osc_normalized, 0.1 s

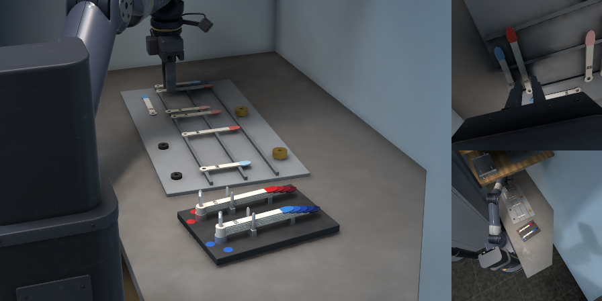R 581 -333 810, 0 0 -100, -100 3 0, 21. Base. Camera -954 25 1402, 86 -27 -43, -31 -95 -1

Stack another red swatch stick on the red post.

[0.004, -0.003, -0.006, 0.000, 0.000, 0.000, 0.62, 0.000, 0.000, 0.000]
